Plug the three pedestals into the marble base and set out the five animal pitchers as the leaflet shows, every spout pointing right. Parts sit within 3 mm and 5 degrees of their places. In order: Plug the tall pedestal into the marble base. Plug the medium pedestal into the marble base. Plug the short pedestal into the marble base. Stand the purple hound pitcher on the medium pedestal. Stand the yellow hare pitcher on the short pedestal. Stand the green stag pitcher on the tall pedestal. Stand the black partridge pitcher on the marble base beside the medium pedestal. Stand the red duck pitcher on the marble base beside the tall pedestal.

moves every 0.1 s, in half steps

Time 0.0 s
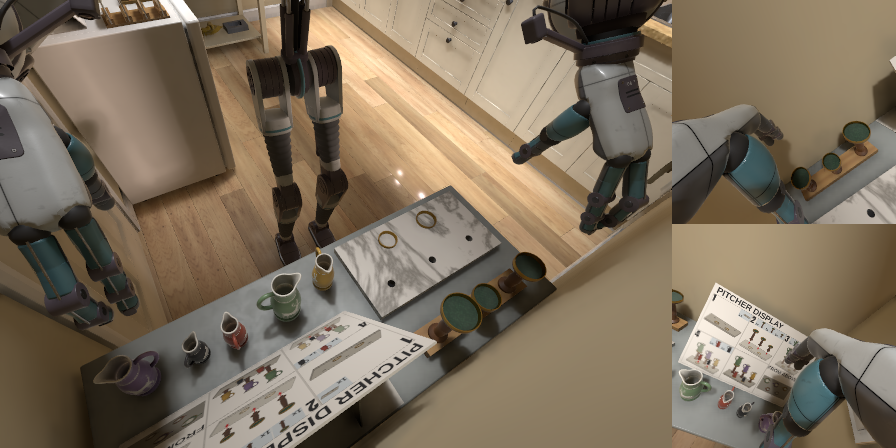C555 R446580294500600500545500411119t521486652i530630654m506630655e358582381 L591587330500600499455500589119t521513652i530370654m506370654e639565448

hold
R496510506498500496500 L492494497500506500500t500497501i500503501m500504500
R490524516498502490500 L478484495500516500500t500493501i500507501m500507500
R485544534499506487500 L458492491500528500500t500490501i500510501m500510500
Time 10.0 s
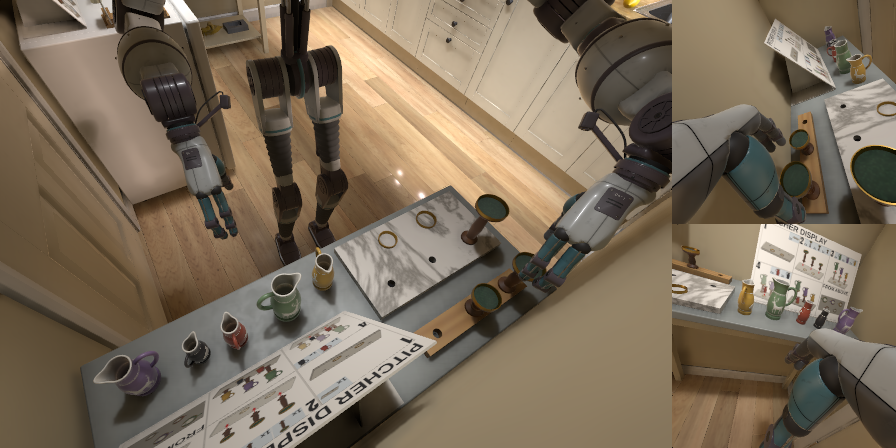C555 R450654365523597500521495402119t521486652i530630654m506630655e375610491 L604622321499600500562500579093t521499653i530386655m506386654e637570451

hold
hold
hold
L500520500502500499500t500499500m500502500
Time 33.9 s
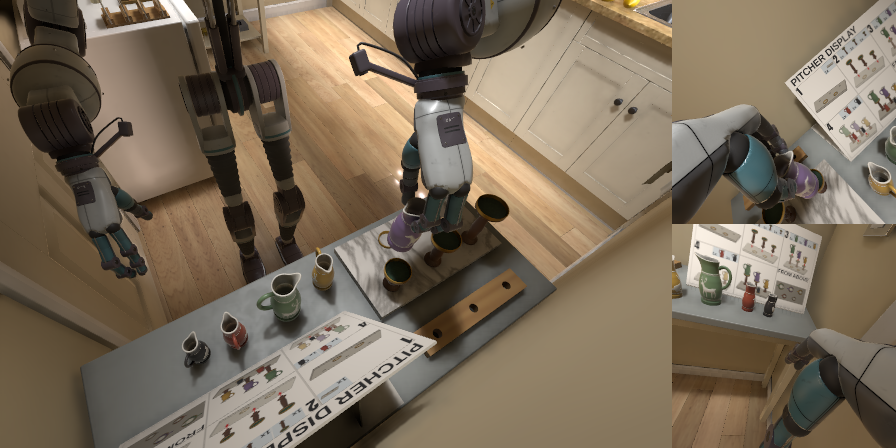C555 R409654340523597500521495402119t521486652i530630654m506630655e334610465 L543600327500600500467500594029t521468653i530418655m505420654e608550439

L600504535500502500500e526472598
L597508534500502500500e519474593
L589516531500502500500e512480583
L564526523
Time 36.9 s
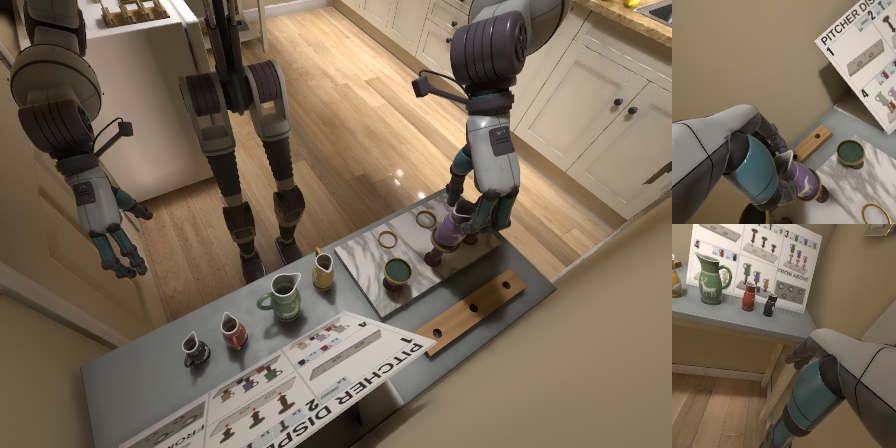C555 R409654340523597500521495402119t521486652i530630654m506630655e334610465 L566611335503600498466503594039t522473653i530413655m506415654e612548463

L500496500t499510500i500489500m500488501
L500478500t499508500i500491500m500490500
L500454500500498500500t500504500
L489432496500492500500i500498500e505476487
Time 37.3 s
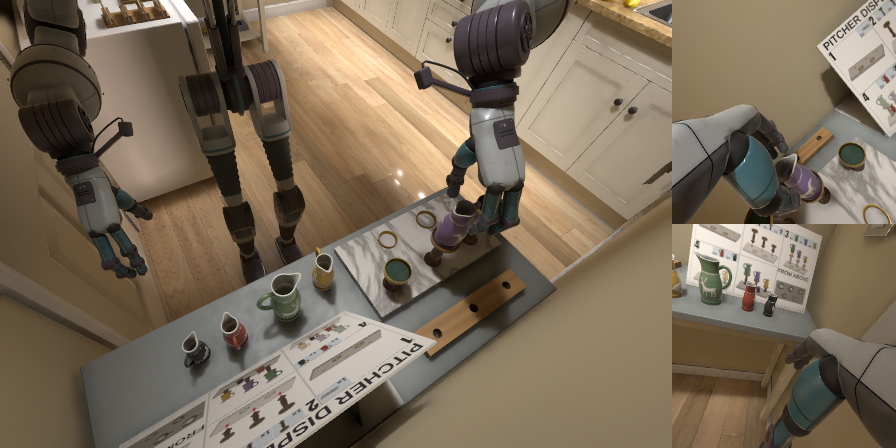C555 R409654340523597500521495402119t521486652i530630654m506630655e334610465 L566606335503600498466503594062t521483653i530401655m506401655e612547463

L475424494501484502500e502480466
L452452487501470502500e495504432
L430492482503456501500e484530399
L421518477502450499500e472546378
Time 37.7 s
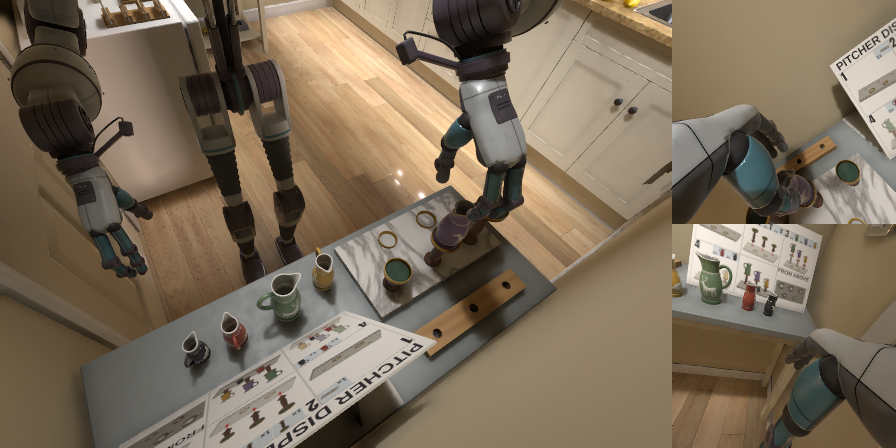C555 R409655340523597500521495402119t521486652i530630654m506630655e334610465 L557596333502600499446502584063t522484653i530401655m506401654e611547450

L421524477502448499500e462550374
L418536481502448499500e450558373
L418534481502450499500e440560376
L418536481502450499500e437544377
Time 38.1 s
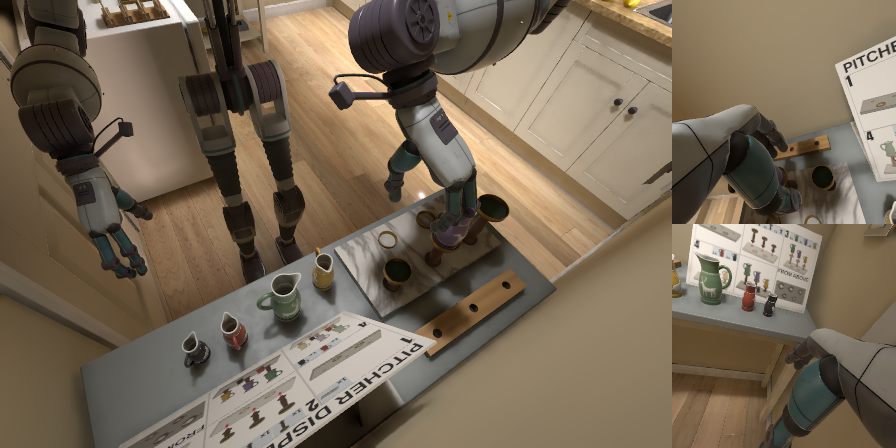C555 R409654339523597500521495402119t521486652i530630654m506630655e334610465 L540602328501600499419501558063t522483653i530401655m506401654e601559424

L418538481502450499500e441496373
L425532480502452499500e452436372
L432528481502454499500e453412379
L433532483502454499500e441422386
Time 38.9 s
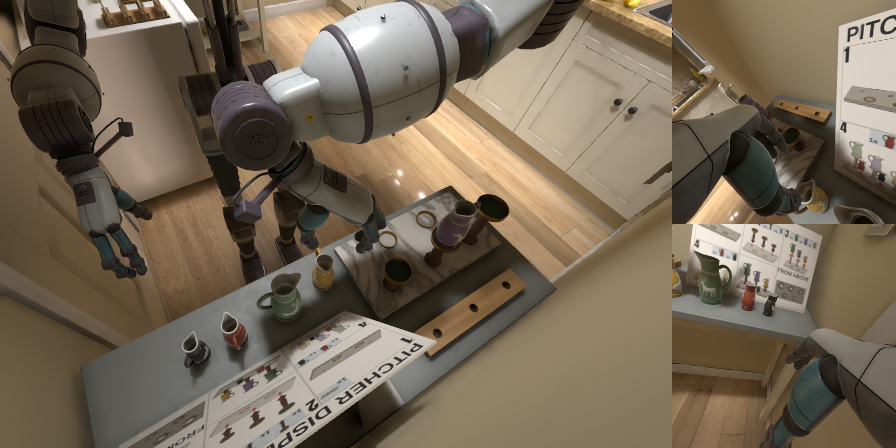C555 R409654340523597500521495402119t521486652i530630654m506630655e334610465 L509621321500600499400500492063t522483653i530401655m506401654e574541378

L480554494501486502500e464478464
L495532498e483484482
L501512502e495492494
L501502502500500500500
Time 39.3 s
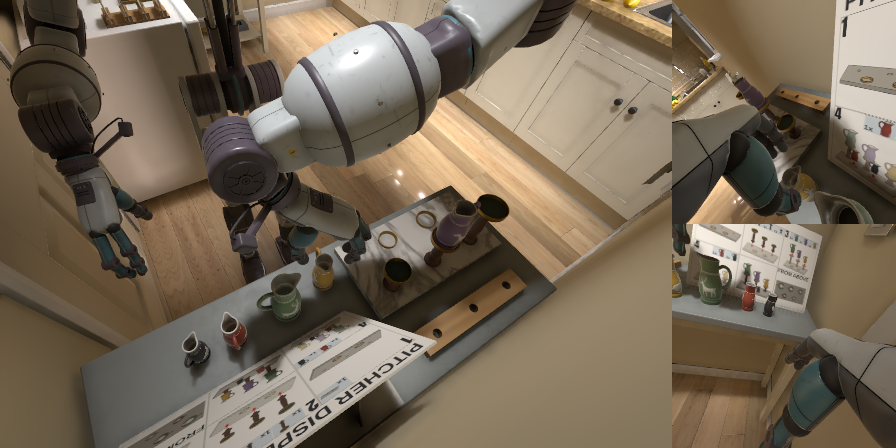C555 R409654340523597500521495402119t521486652i530630654m506630655e334610465 L506629321500600500401500486063t522483653i530401655m506401654e569538373

hold
hold
hold
hold
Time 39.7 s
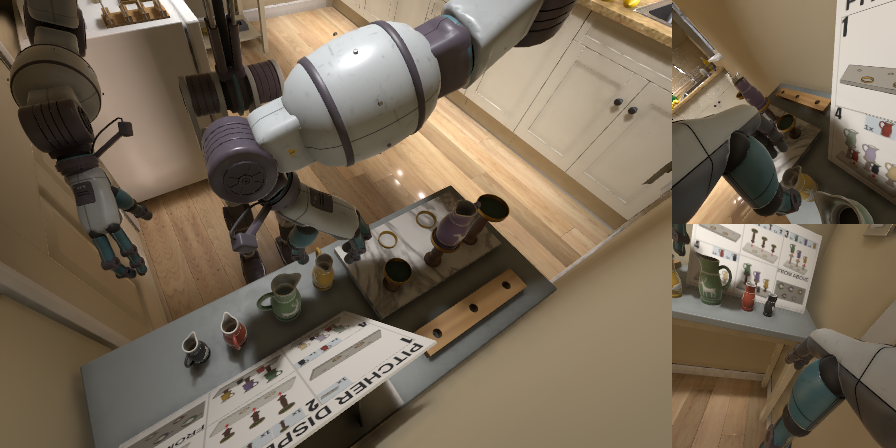C555 R409654340523597500521495402119t521486652i530630654m506630655e334610465 L506629321500600500401500486063t522483653i530401655m506401654e569538373

L497500499
hold
hold
L500504500t500499500i500501500
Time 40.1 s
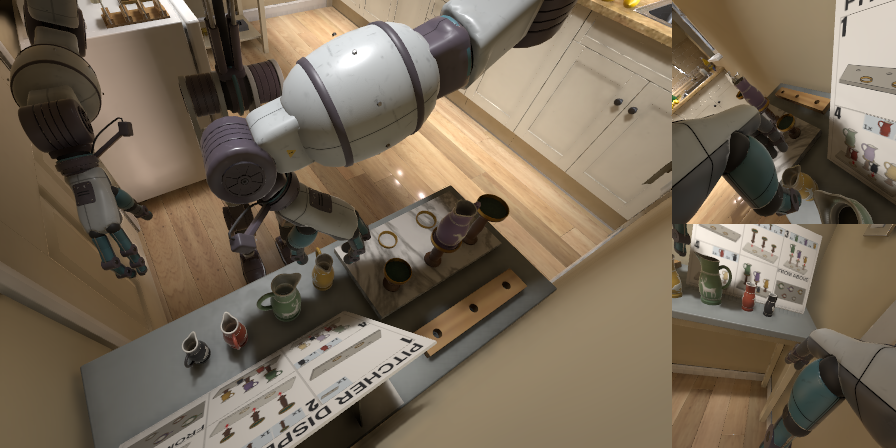C555 R409654340523597500521495402119t521486652i530630654m506630655e334610465 L506629320500600500401500486063t522483653i530401655m506401654e569538372

L501522506t500495500i500504500m500504500
L501542511t500492500i500507500m500507500
L502550508t500490500i500510500m500510500
L500544504t500489500i500511500m500510500
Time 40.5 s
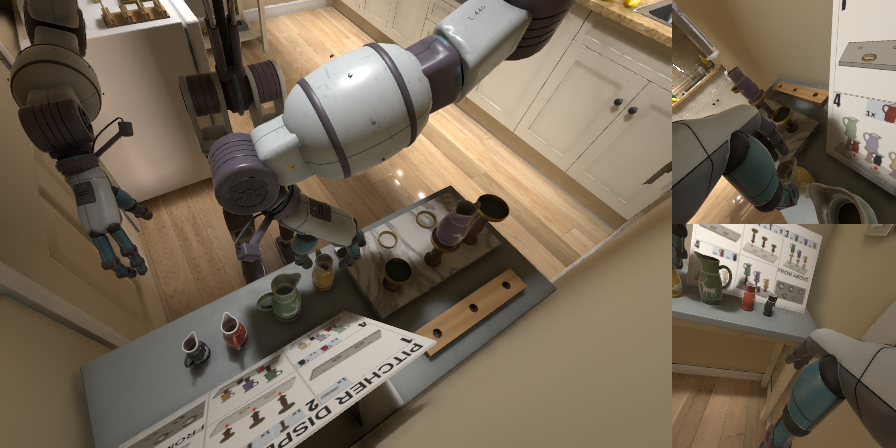C555 R409654340523597500521495402119t521486652i530630654m506630655e334610465 L506637322500600500401500486044t522474653i530410655m506409654e568543373

L501526502t499490500i500511500m500511500e495510498
L500510500t499491500i500506500m500511500
Lt500496500i500506500m500505500
Lt500501500i500505500m500504500
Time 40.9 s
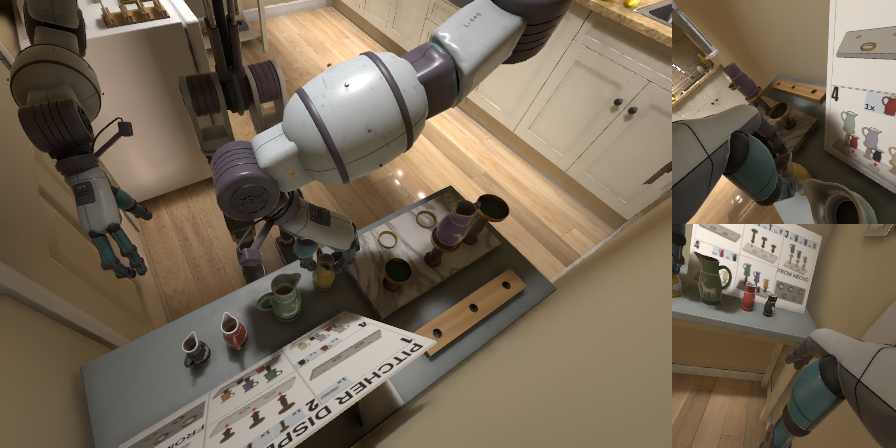C555 R409654340523597500521495402119t521486652i530630654m506630655e334610465 L506640322500600500401500486027t521467654i530419655m506420655e567544373

Lt501498499i500504499m500500499
Lt501491498i500505498m500501499
Lt501487497i500506498m500502499
hold
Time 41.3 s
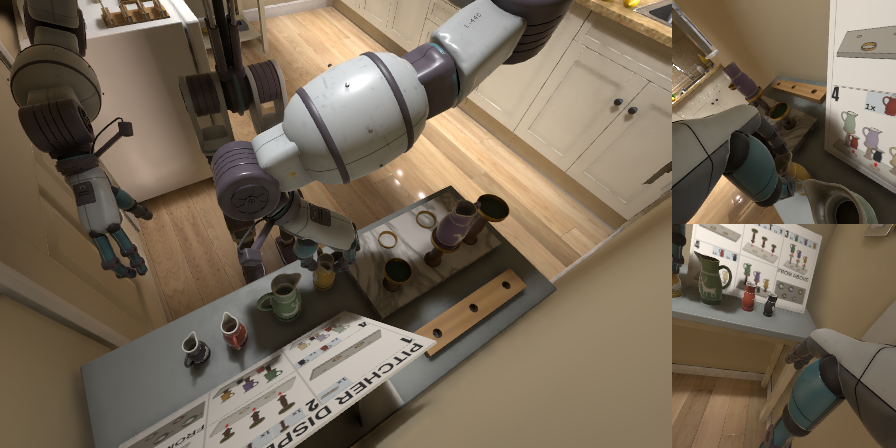C555 R409654340523597500521495402119t521486652i530630654m506630655e334610465 L506640322500600500401500486024t521465653i530420655m506421654e568544373

L500494500t501489498i499508498m500503500
L500474500t502489498i499509498
L504452500500504500500m500503499
L517432499500520500500e527442512
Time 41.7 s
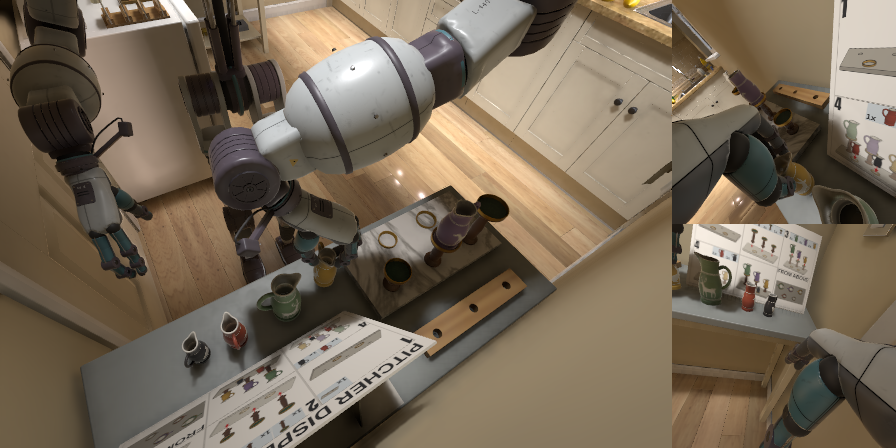C555 R409654339523597500521495402119t521486652i530630654m506630655e334610465 L507632322500600500401500489024t521465653i530420655m506422654e569542373

L530424499500536500500e541424523
L541436499500546500500e550426536
L546458499503552501500e554438545
L547468498501554502500e556444554
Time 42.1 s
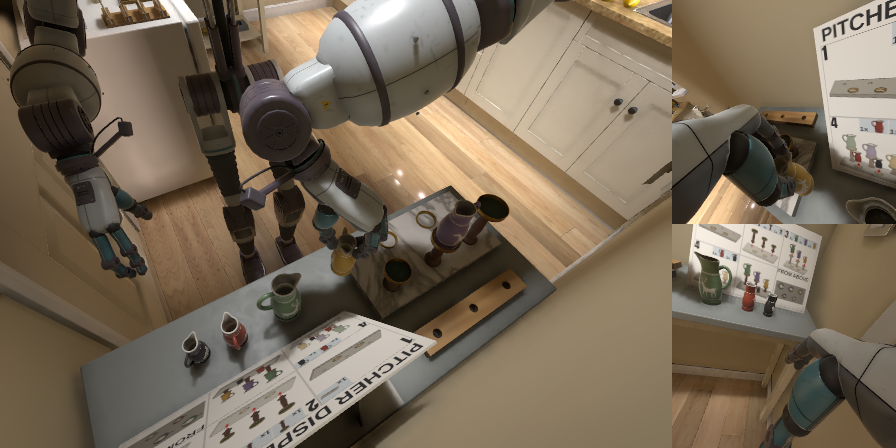C555 R409654340523597500521495402119t521486652i530630654m506630655e334610465 L516620322500600500403500525024t521465653i530420655m506422654e579526380

L547470498500554500500e557448562
L547470498500552500500e558450568
L547470498499552503500e557454575
L548472500499554503500e557460581
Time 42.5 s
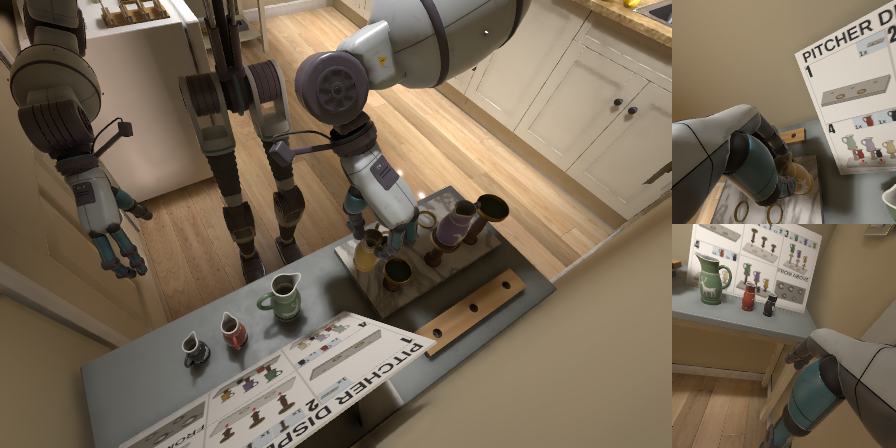C555 R409654340523597500521495402119t521486652i530630654m506630655e334610465 L526614321500600501421500561024t521465653i530420655m506422654e591516394

L548470500498554501500e554462588
L548474500499554503500e550468589
L549476497499552503500e546472591
L546496499499550503500e539490583
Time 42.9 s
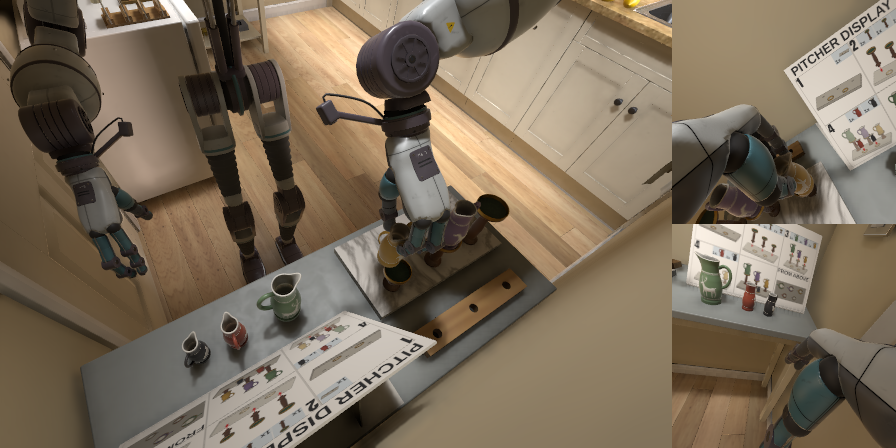C555 R409654340523597500521495402119t521486652i530630654m506630655e334610465 L536609321501600501451500587024t521465653i530420655m506422654e601508412

L543512498499548503500e531500572
L529534500499532503500e518514540
L515544500499514503500
L504526498
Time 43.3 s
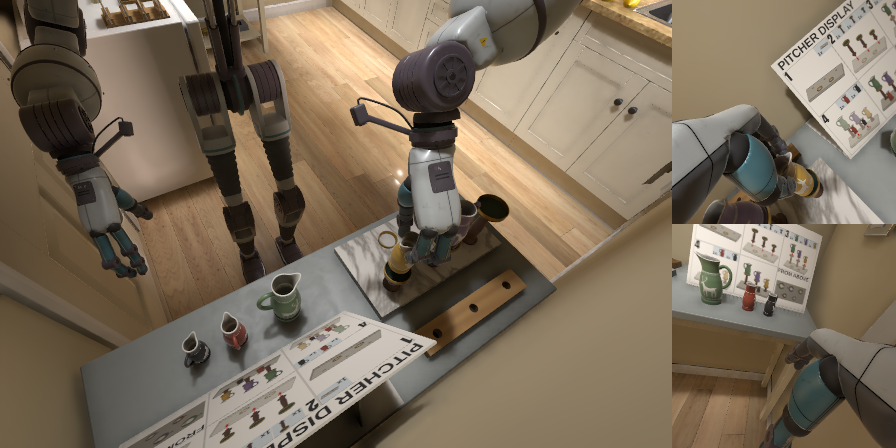C555 R409654340523597500521495402119t521486652i530630654m506630655e334610465 L542616321500600501470499595024t521465653i530420655m506422654e606510421

L499508498
hold
hold
hold
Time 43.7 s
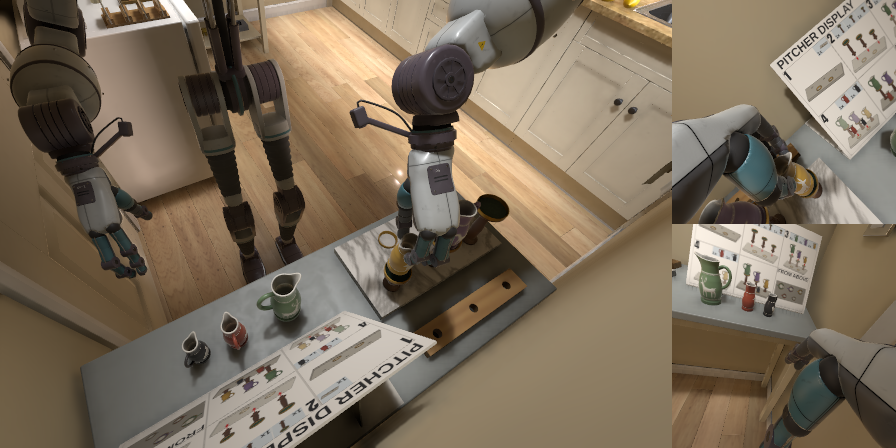C555 R409654340523597500521495402119t521486652i530630654m506630655e334610465 L541616320500600500469500595024t521465653i530420655m506422654e606511421

L502500499
L502500499
L502500499
hold
hold
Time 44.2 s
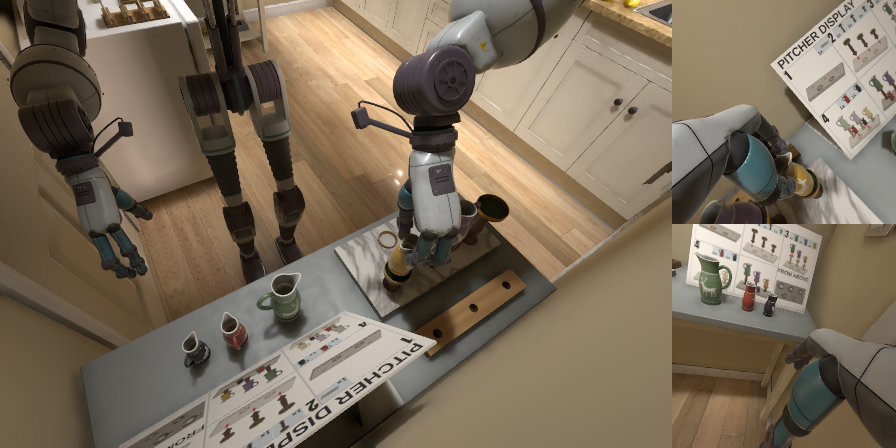C555 R409654340523597500521495402119t521486652i530630654m506630655e334610465 L542616320500600500469500595024t521465653i530420655m506422654e606511422

L500506500497498497500
L499512498494498496500
L499516498
L499514498
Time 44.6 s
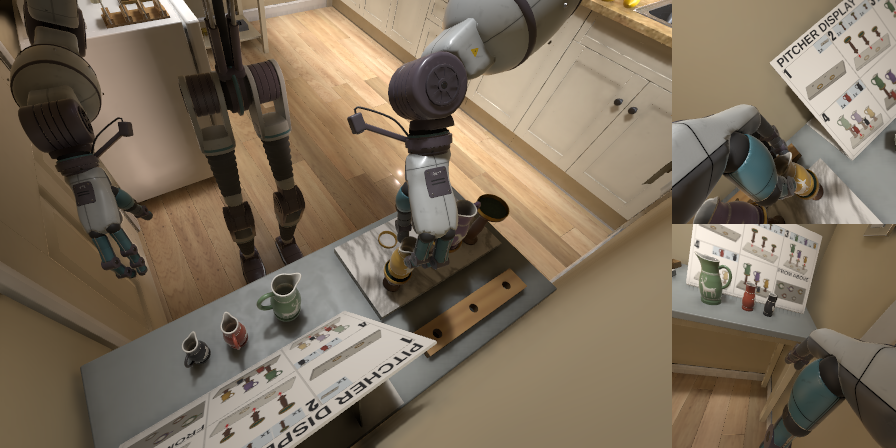C555 R409654340523597500521495402119t521486652i530630654m506630655e334610465 L542619320501600498468503595024t521465653i530420655m506422654e606514421

L499514498
L498512501
L500506500
hold
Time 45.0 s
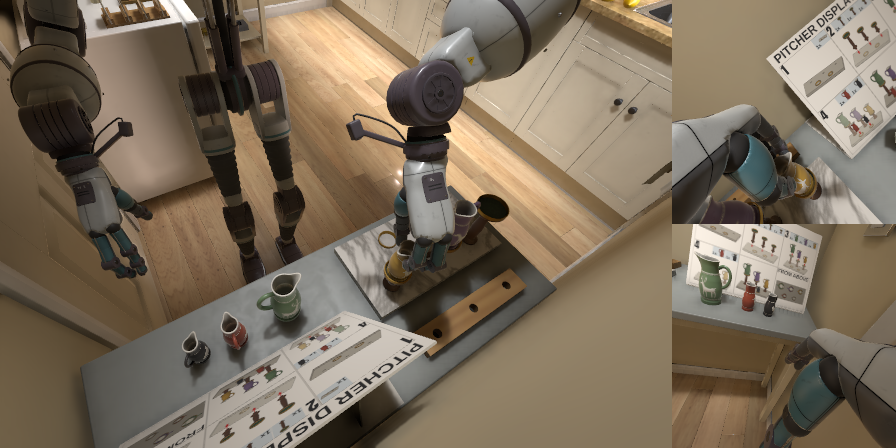C555 R409654340523597500521495402119t521486652i530630654m506630655e334610465 L542621320501600497468503595024t521465653i530420655m506422654e606515421

L500500500t500489498
hold
hold
hold
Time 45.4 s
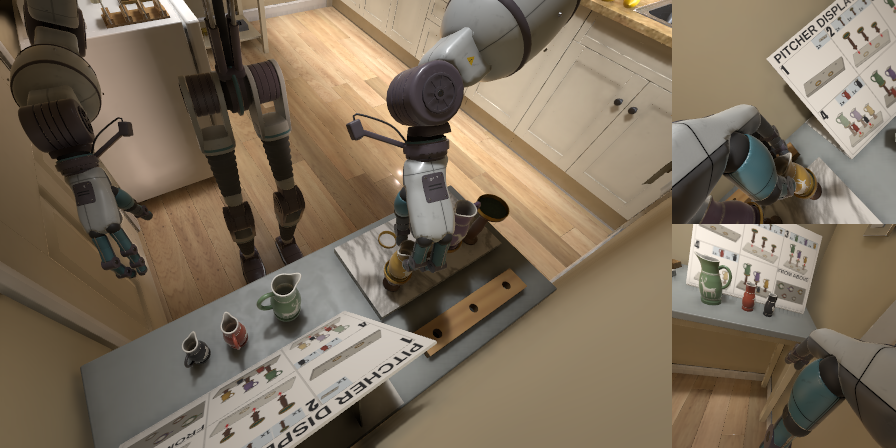C555 R409654340523597500521495402119t521486652i530630654m506630655e334610465 L542621320501600497468503595024t520465653i530420655m506422654e606515421

hold
L498500501
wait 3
L500502500t501495499i500504499m500501499
L500504500t501500500i500501500m500501500
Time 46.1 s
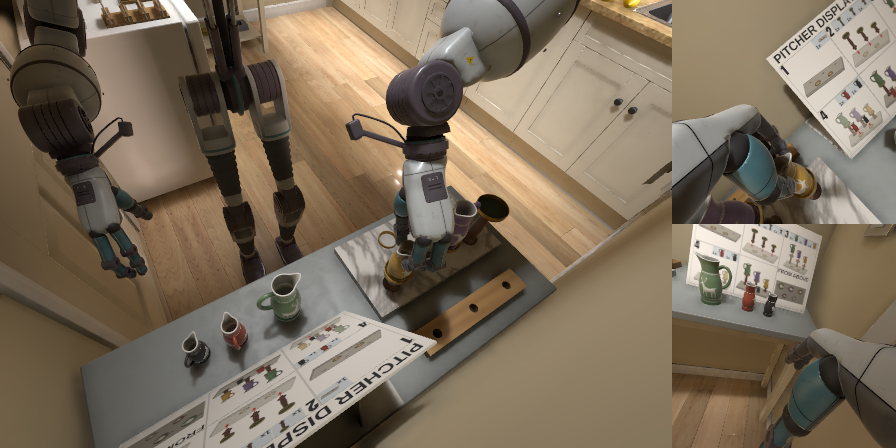C555 R409654340523597500521495402119t521486652i530630654m506630655e334610465 L541621320501600497468503595025t520466653i530420655m506422654e606516420

Lt500501500i500499500m500499500
hold
Lt500501500i500499500m500498500
Li500499500
Lt500505500i500495500m500495500
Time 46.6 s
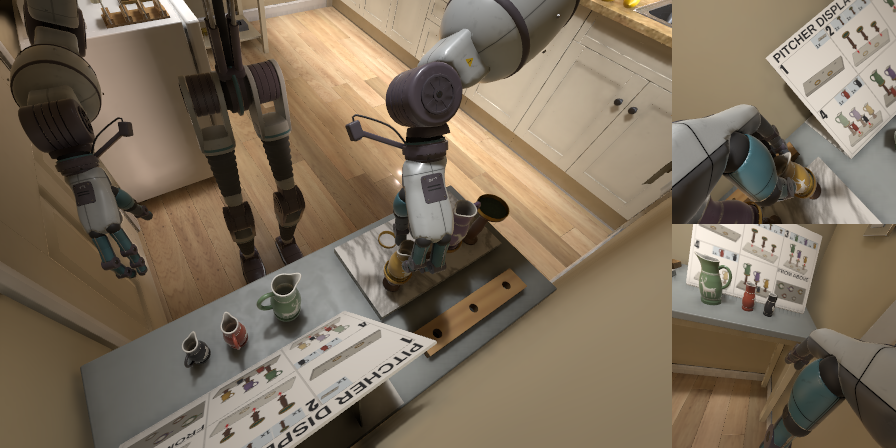C555 R409654340523597500521495402119t521486652i530630654m506630655e334610465 L541621320501600497468503595028t520467654i530418655m506420654e606516420

Lt501507499i500492499m500492500
Lt501509500i500490500m500489501
L500496500t501509500i500490500m500489501
L500476500t501510500i500490500m500489500e500480504
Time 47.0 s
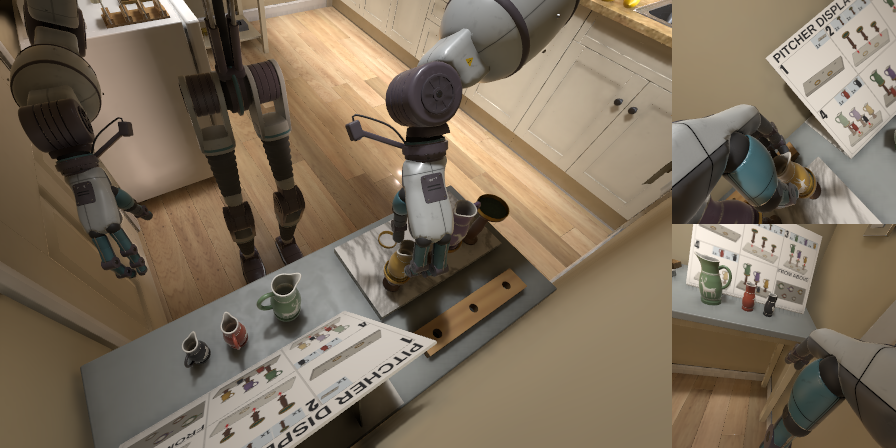C555 R409654340523597500521495402119t521486652i530630654m506630655e334610465 L541621320501600497468503595049t521477653i530407655m506408655e606516420

L496454500t500511500i500490500m500489500e498468505
L472444493500498500500i500492500m500491500e491466486
L443454487500496500500t500505500i500496500m500495500e481474458
L417476479502494499500e466490427
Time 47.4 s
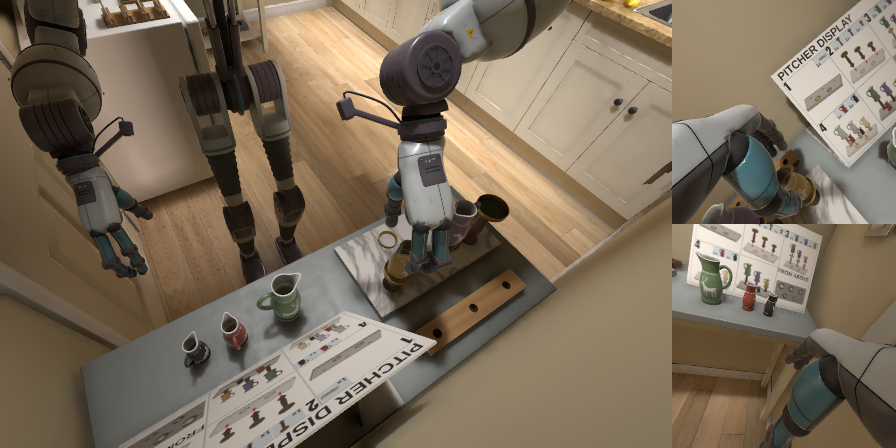C555 R409654340523597500521495402119t521486652i530630654m506630655e334610465 L535611319501600497467503594071t521487653i530396655m506396655e604510417

L403498472503492501500e453504407
L395516469503492501500e444516398
L398518470502494499500e439520401
L399516472500494500500e434520405
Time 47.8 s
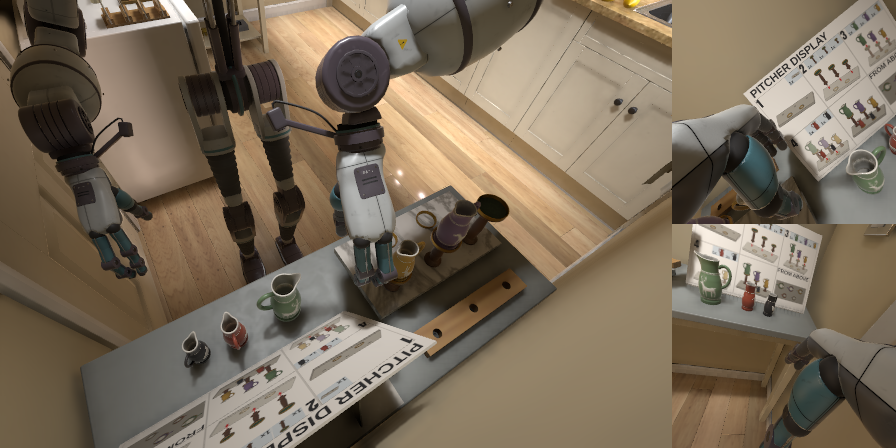C555 R409654339523597500521495402119t521486652i530630654m506630655e334610465 L514612312501600499462502592072t521488653i530396655m506396655e592512397

L398522475501494502500e431524408
L401524473501494502500e428530416
L411530475500494500500e431534426
L439534482500496500500e448532449
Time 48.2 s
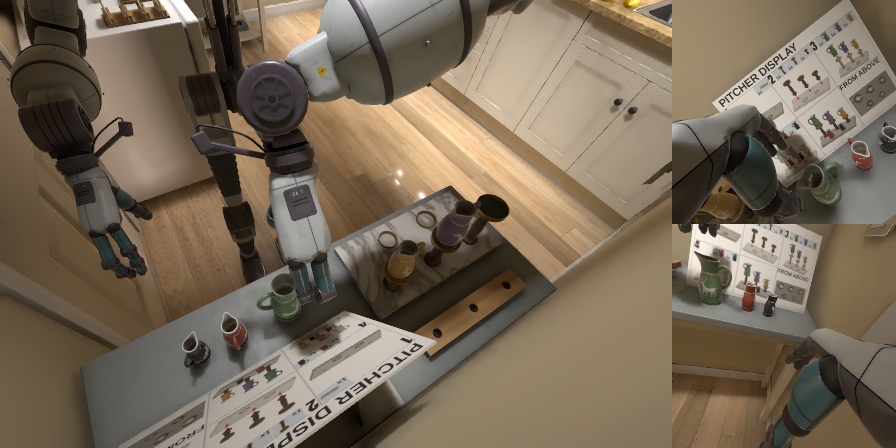C555 R409654339523597500521495402119t521486652i530630654m506630655e334610465 L493617307500600499457501590072t521488653i530396655m506396655e577518378

L465536492500498500500
L488518497
hold
L500500500
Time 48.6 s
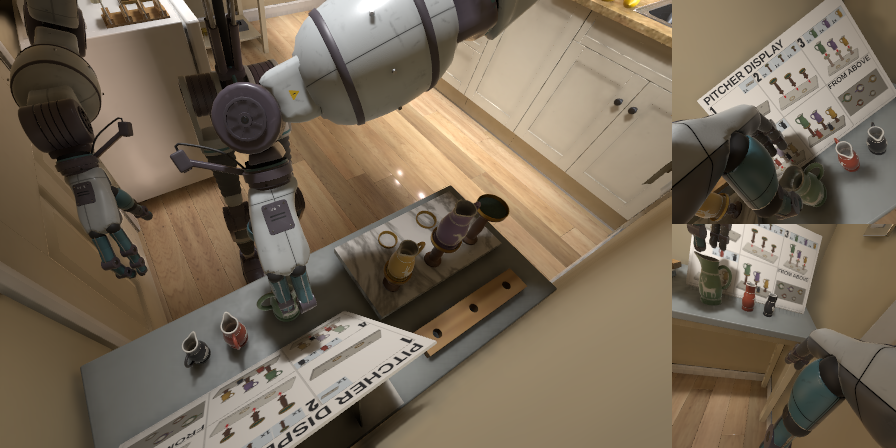C555 R409654340523597500521495402119t521486652i530630654m506630655e334610465 L488622306500600499456500590072t521488653i530396655m506396655e573522374

hold
hold
L500500500
L503508501t500495500i500503500m500504500
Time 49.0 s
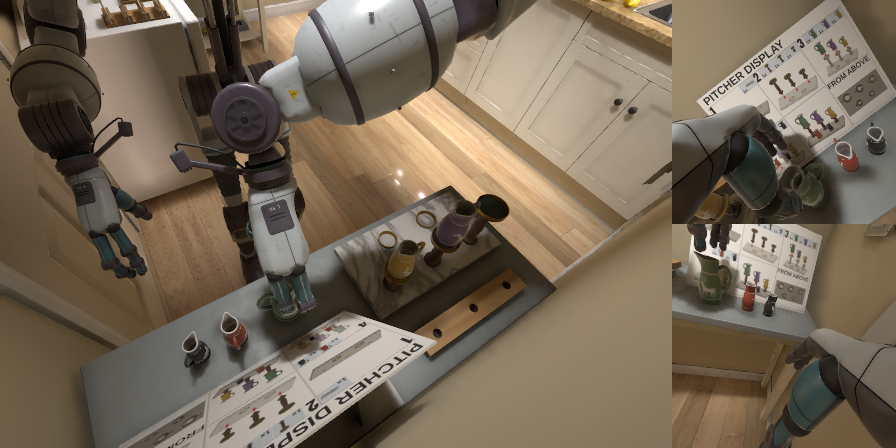C555 R409654340523597500521495402119t521486652i530630654m506630655e334610465 L488622306500600499456501590072t521488653i530396655m506396655e573522374

L503522501t500492500i500506500m500507500
L501536502502500499500t500489500i500509500m500510500
L501542502t500489500i500510500m500510500e493522494
L500542500t500490500i500511500m500511500e494520496
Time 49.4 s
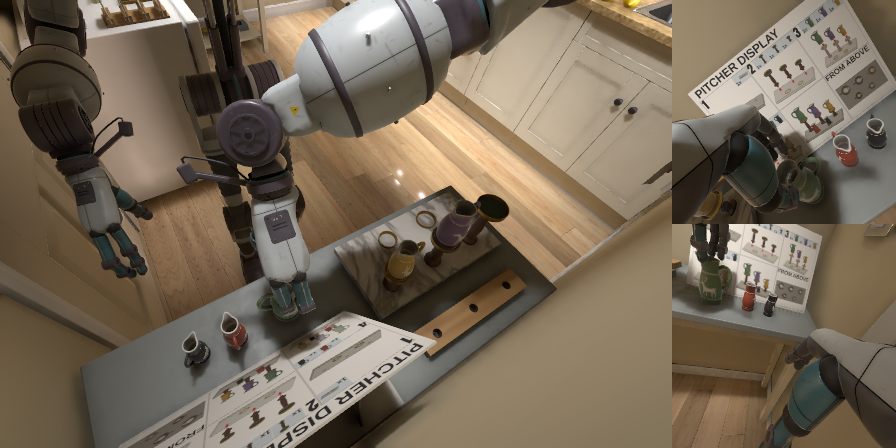C555 R409654340523597500521495402119t521486652i530630654m506630655e334610465 L488629306500600500456500590051t521477653i530406655m506406655e572526374

L500534500t500491500i500511500m500511500e495520498
L501524502t500504500i500506500m500506500e497516499
Lt500501500i500501500m500501500
Lt500496499i500502499m500500499
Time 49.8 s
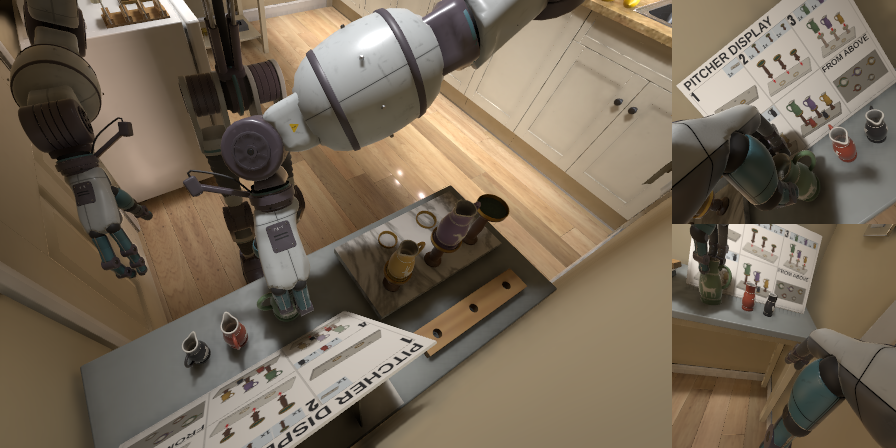C555 R409654340523597500521495402119t521486652i530630654m506630655e334610465 L488635306500600500456500590039t521475654i530415655m506416655e571529373

Lt501488498i500506498m500503499
Lt501487498i500508498m500504499
hold
L500500500t501489498i499509498m500503499
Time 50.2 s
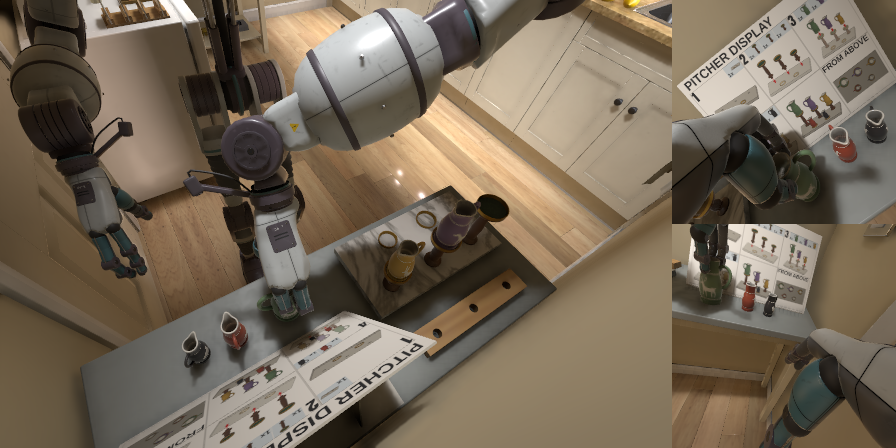C555 R409654340523597500521495402119t521486652i530630654m506630655e334610465 L488634306500600500456500590033t521470653i530416654m506418654e571529373

L500488500
L500466500501502502500
L506442513500510500500e524456518
L514428535500524500500e542436538
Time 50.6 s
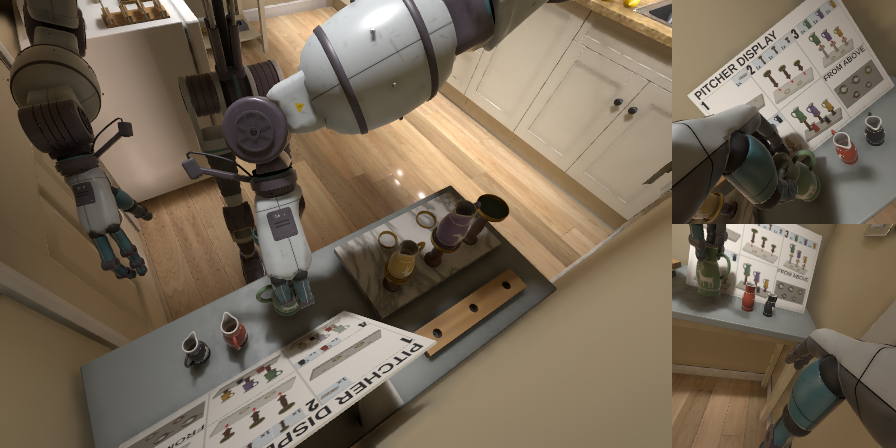C555 R409654339523597500521495402119t521486652i530630654m506630655e334610465 L489626308500600500462500592033t521470653i530416654m506418654e574525375

L523436553501538502500e560436558
L528456566501546502500e569448574
L532476573501550502500e569460583
L535480570501552502500e565460589
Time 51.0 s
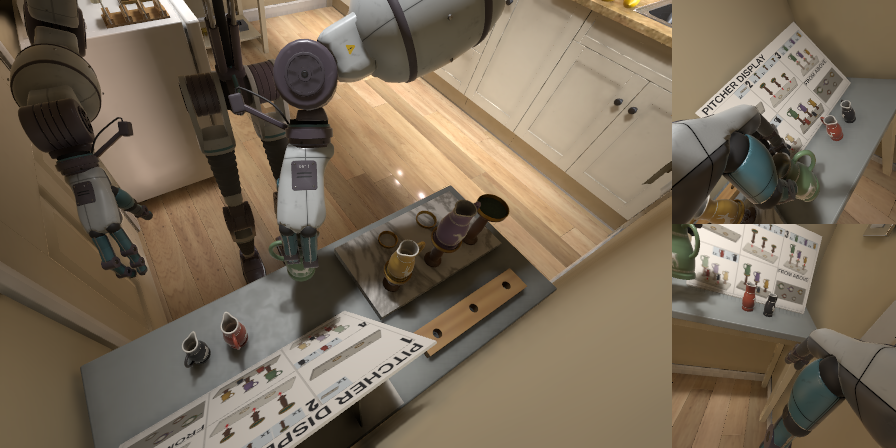C555 R409654340523597500521495402119t521486652i530630654m506630655e334610465 L495617322500600499495501600033t521470653i530416654m506418654e587513390

L535482565501554502500e560458591
L536484563501554502500e552454588
L540482558503552501500e546458591
L544482557503552501500e544468594
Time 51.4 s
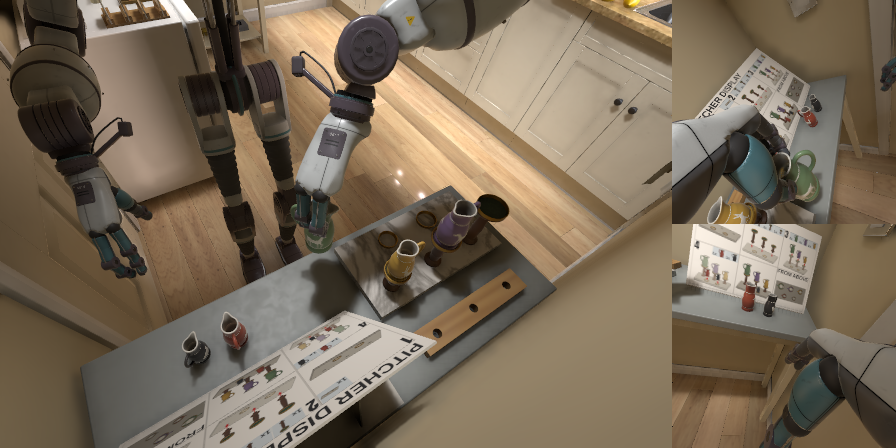C555 R409654339523597500521495402119t521486652i530630654m506630655e334610465 L503613335501600499534500594033t521470653i530416654m506418654e599504409

L544482552501552502500e536468587
L545486545503550503500e521456570
L541486536503544503500e502440543
L531486523501532502500e492434521
